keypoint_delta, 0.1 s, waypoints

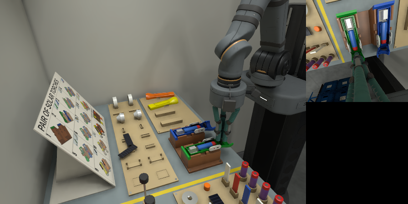R 209 443 543, 1 100 2, -74 0 67, 9. Base. Camera 1324, -3 48 88, 100 6 0

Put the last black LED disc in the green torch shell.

R501503500496499503502499497 B500501500
